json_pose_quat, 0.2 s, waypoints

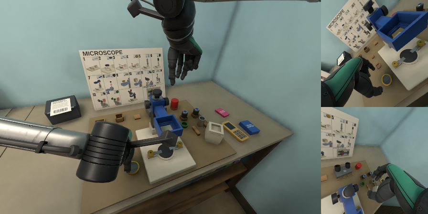R 527 -172 279, 0 0 -100, 69 -73 0, 39, tips 15 20 124, 24 74 125, 6 73 125, -10 41 65, -21 39 59. L 398 8 93, 0 1 -100, -100 -1 0, 37, tips 15 -11 124, 15 -82 125, 6 -44 74, -10 -40 66, -21 -39 60. Base. Head -14 26. Camera 183 -23 440, 76 -22 -61, -24 -97 5
{"right": {"position": [0.527, -0.172, 0.279], "rotation": [0.001, 0.929, 0.370, 0.001], "gripper": 0.039, "thumb": [0.015, 0.020, 0.124], "index": [0.024, 0.074, 0.125], "middle": [0.006, 0.073, 0.125], "ring": [-0.010, 0.041, 0.065], "little": [-0.021, 0.039, 0.059]}, "left": {"position": [0.398, 0.008, 0.093], "rotation": [0.003, -0.711, 0.703, 0.006], "gripper": 0.037, "thumb": [0.015, -0.011, 0.124], "index": [0.015, -0.082, 0.125], "middle": [0.006, -0.044, 0.074], "ring": [-0.010, -0.040, 0.066], "little": [-0.021, -0.039, 0.060]}, "base": [0.000, 0.000, 0.000], "head": [-0.250, 0.452]}

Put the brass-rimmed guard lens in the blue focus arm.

{"right": {"position": [0.523, -0.213, 0.279], "rotation": [0.001, 0.864, 0.503, 0.001], "index": [0.024, 0.073, 0.125], "middle": [0.006, 0.073, 0.126], "ring": [-0.010, 0.040, 0.065], "little": [-0.021, 0.039, 0.060]}, "left": {"position": [0.396, 0.000, 0.063], "rotation": [0.003, -0.741, 0.671, 0.007], "thumb": [0.014, -0.010, 0.125], "index": [0.015, -0.082, 0.126], "ring": [-0.010, -0.040, 0.067], "little": [-0.021, -0.039, 0.059]}, "head": [-0.249, 0.453]}
